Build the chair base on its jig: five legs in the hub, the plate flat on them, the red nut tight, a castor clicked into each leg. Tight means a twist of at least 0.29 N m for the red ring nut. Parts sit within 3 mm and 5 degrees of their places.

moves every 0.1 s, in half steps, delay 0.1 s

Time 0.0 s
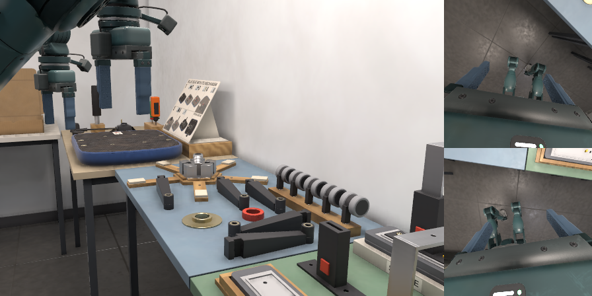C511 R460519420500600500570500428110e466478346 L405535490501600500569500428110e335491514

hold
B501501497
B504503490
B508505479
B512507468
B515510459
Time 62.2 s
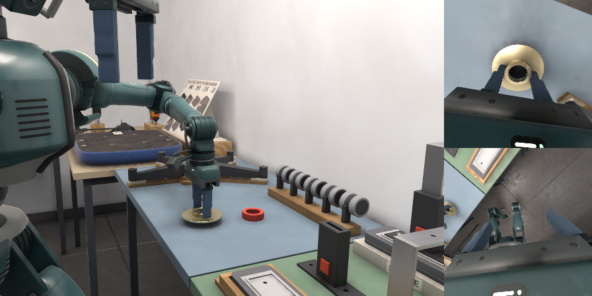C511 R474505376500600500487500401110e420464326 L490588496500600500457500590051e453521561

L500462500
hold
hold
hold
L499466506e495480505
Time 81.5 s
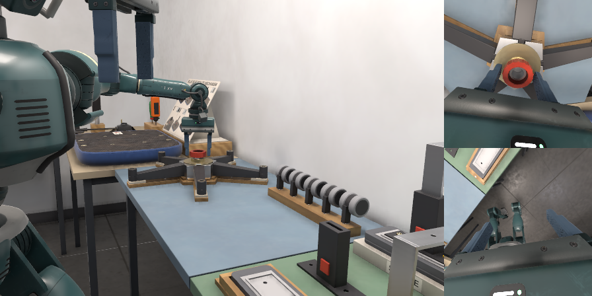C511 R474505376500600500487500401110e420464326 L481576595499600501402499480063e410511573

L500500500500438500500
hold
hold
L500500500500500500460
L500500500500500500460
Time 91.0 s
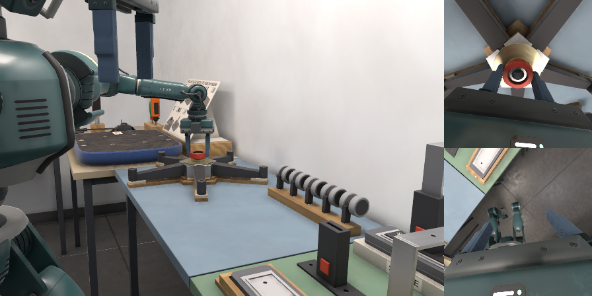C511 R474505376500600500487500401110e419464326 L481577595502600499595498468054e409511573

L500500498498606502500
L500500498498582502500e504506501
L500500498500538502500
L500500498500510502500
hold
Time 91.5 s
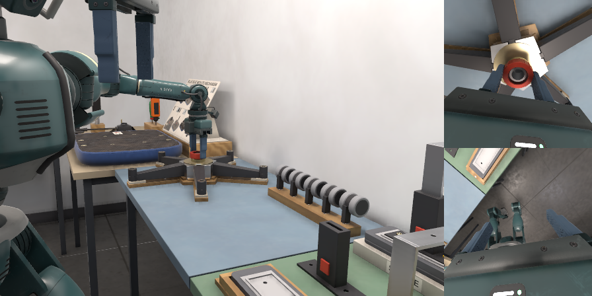C511 R474505376500600500487500401110e419464326 L481577595500600499555499417054e410512573

hold
L500500498500500502510
L500500498500500502509
hold
hold
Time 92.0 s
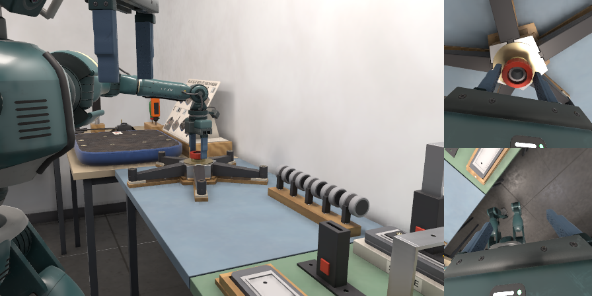C511 R474505376500600500487500401110e419464326 L481577594500600499555499416063e410512573

L500500500500476500500
L500500500500434500500
L500500500500406500500
L500500500500396500500
L500500500500396500500e496502501
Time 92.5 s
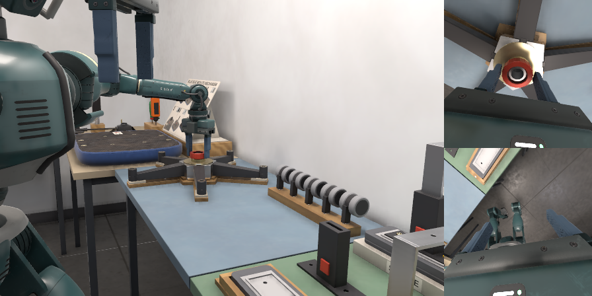C511 R474505376500600500487500401110e419464326 L481577594501600499593499463063e410511573

L500500502500396500500
L500500502500394500500
L500500500500394502500
L500500500500396502500e496502501
L500500500502396500500
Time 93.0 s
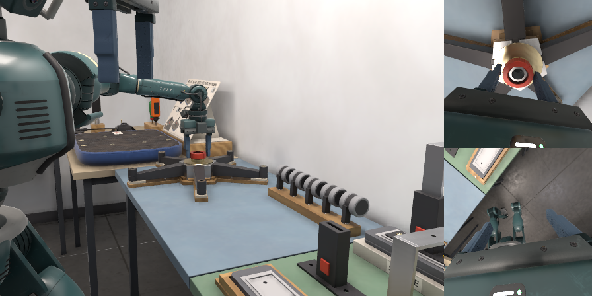C511 R474505376500600500487500401110e419464326 L481577595501600499582500557063e410511573

L500500500502396500500
L500500500500394500500
L500500500500396500500e498504502
L500500500500396500500
L500500500502396500500
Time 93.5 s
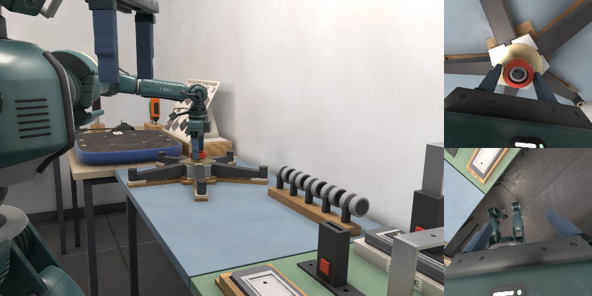C511 R474505376500600500487500401110e420464326 L481577595501600501499499600063e409511573

L500500500500394500500
L500500500500394500500
L500500500500396500500e500506502
L500500500500396502500
L500500500500396502500
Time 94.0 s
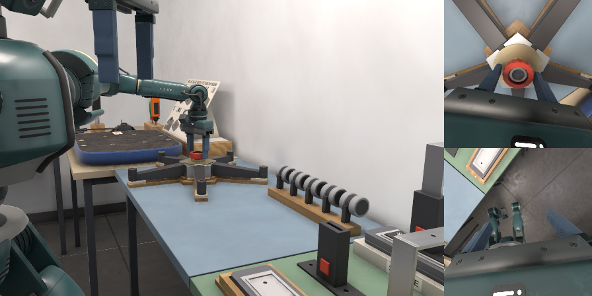C511 R474505376500600500487500401110e420464326 L481577595500600501416499555063e410511573

L498500500500394500500
L500500500502394500500
L500500500502396500500
L500500500500396500500e502504502
L500500500500418500500
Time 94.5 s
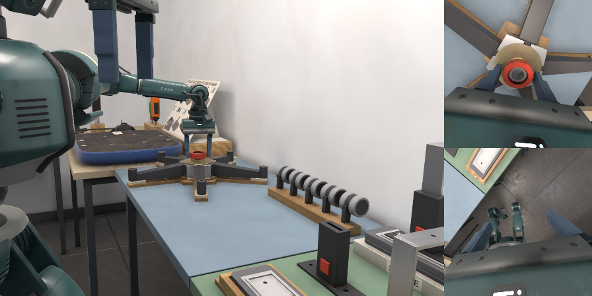C511 R474505376500600500487500401110e420464326 L481577595499600501408499461063e410511573

L500500500500460500500
hold
hold
L500500500500500500460
L500500500500500500460
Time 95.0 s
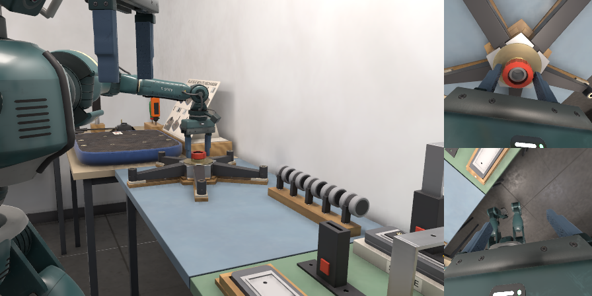C511 R474505376500600500487500401110e420464326 L481577595499600500416499445058e410511573

L500500500500500500460
L500500500500500500490
L500500500500524500490
L500500500500568500490
L500500500500598500500
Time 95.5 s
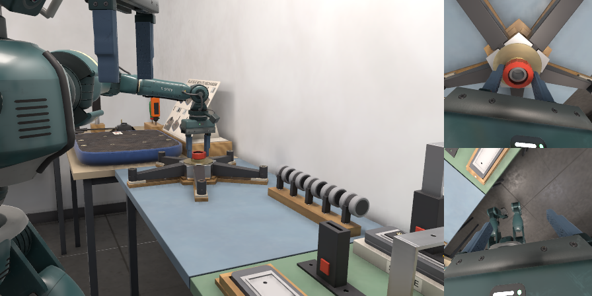C511 R474505376500600500487500401110e420464326 L481577595499600501406500466054e410511573

L500500500500608500500e496502501
L500500500500610500500
L500500500500610500500
L500500500500610500500e498504502
L500500500500608500500
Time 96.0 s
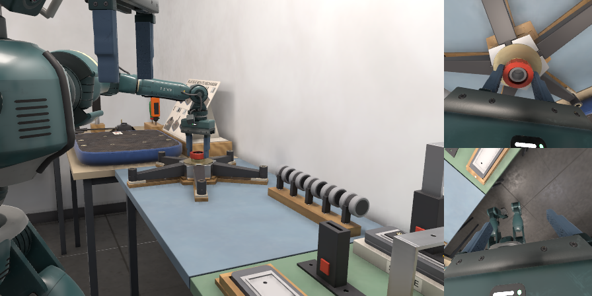C511 R474505376500600500487500401110e420464326 L481577595500600502421499562054e409511573

L502500500498610500500
L502500500498610500500
L502500500500610500500
L502500500500610500500e500506502
L502500500498608500500
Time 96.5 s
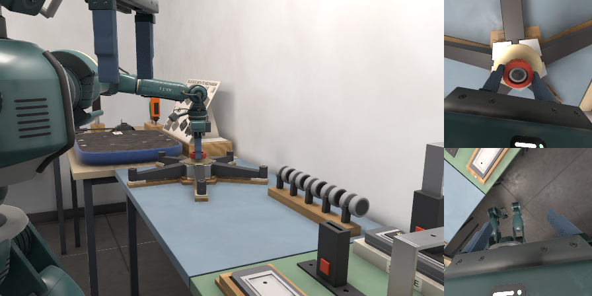C511 R474505376500600500487500401110e420464326 L481578595501600501511499599054e409511573

L502500498498610500500
L502500498498610500500
L502500498498608500500
L502500498498610500500e502506502
L502500498498610500500
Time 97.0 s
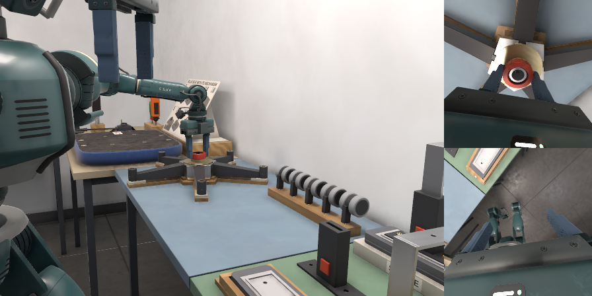C511 R474505376500600500487500401110e420464326 L481578595502600500591498542054e409511573

L502500498498608500500
L502500498498608502500
L500502498498594502500
L500504498498566502500
L500508498498542502500
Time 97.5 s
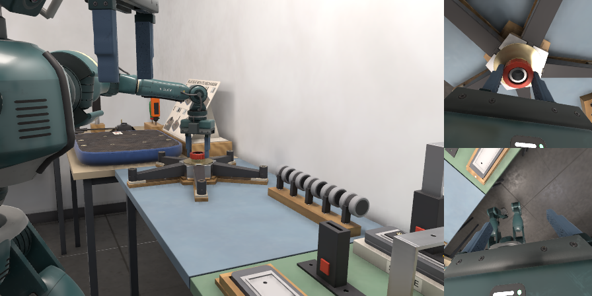C511 R474505376500600500487500401110e420464326 L481578595501600499591499458054e410511573

L500510498498532502500
L500510498498528502500
L500510498498522502500e502508502
L500510498498516502500
hold
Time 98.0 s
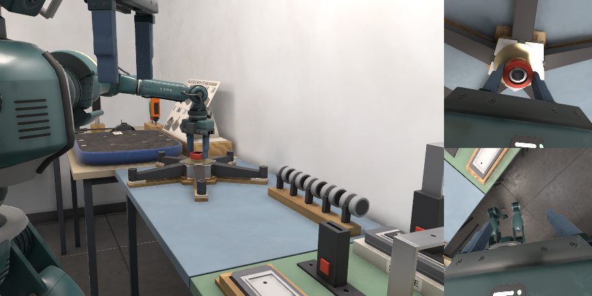C511 R474505375500600500487500401110e419464326 L481578595501600499579499439054e410511573

hold
L500506498
L500500498500504502515
hold
hold
hold
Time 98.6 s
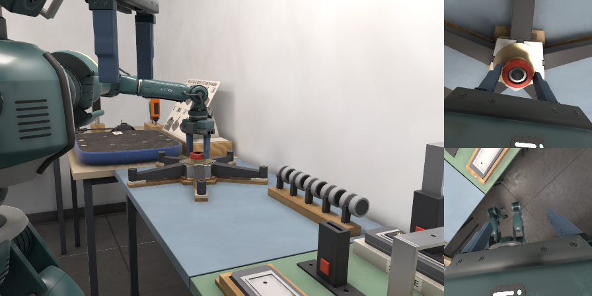C511 R474505376500600500487500401110e419464326 L481578594500600499578499437069e410512573

L500494500
L500464500
L500432500
L498420500
L498426500
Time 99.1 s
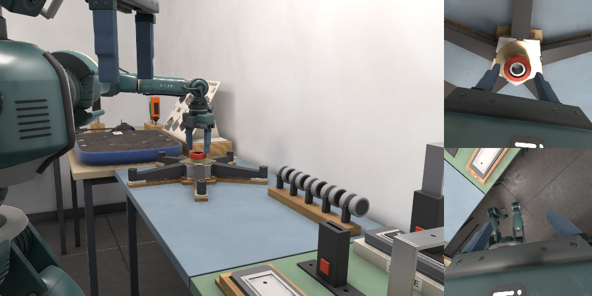C511 R474505376500600500487500401110e419464326 L481568594500600499578499437069e409511573

L500454500
L500486500
hold
hold
hold
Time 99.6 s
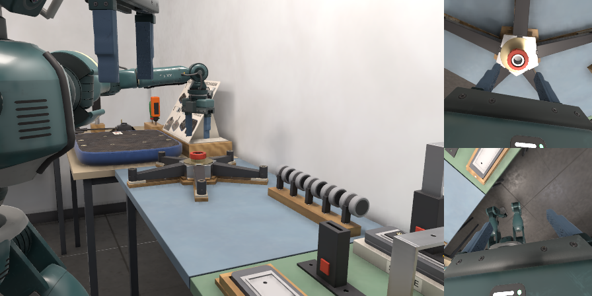C511 R474505376500600500487500401110e419464326 L481560594500600499578499437069e410511573

hold
B503505501
B509513501
B515521501
B517525502
B516524502
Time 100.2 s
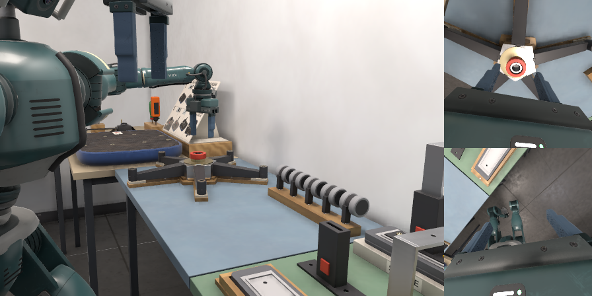C511 R481505383500600500487500401110e426464333 L487560602500600499578500437069e415511580

B512517501
B506508500
hold
hold
hold
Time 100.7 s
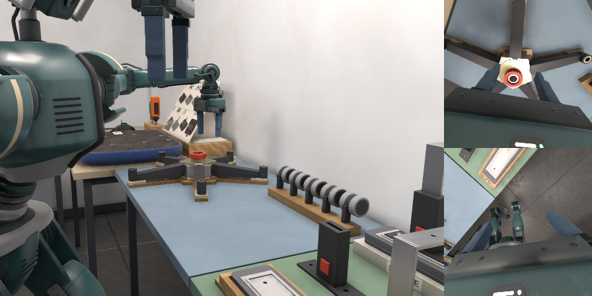C511 R484505387500600500487500401110e430464337 L490560606500600499578499437069e419511584

hold
hold
hold
L520498475504504497500
L543498449507510495500
L559498432509512493500
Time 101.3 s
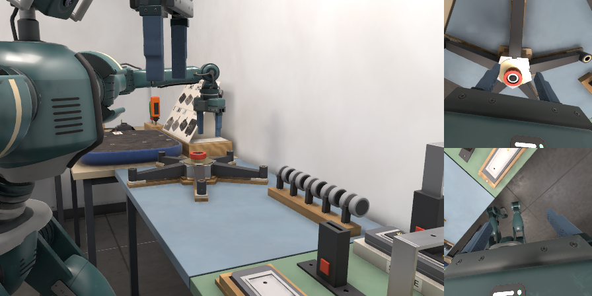C511 R484505387500600500488500401110e430464337 L493560602501600501577500436069e420511584

L565498423511514490500
L567500421511514490500
L567500419509514491489
L567500419508514489500
L567500421508516489500
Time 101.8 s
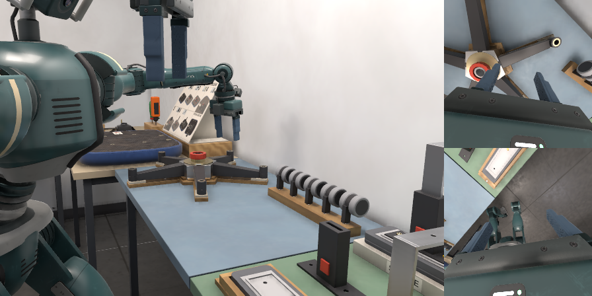C511 R484505387500600500487500401110e430464337 L511559581510599509568500426063e432512583

L569500421508516489500
L569500419508514489500
L569500419508514489500
L569500419508514489500
L569500419508514487500e569504473
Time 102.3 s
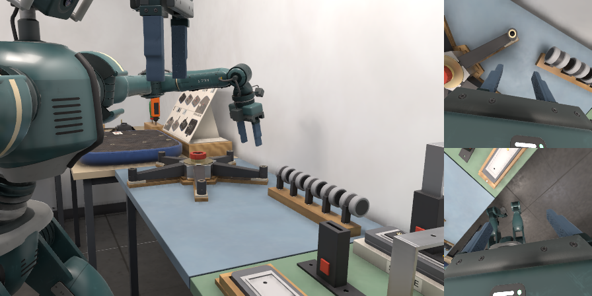C511 R484505387500600500488500401110e430464337 L529559559522596515557500417058e450515579

L567500419506514487500e565500472
L568500417506516487500
L569504419506516487500
L563520424506514487500
L557540433504512489500
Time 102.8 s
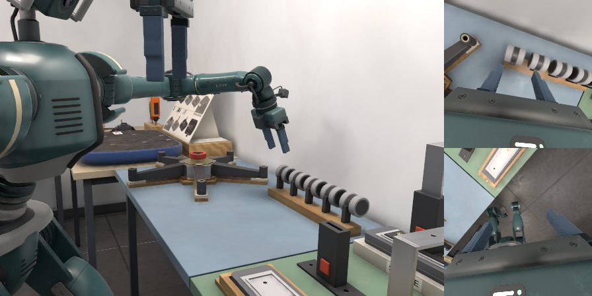C511 R484505387500600500487500401110e430464337 L548560537536592518545500410058e468516569

L536556456503506493500
L515562480501504496500
L503542495500502498500
hold
hold
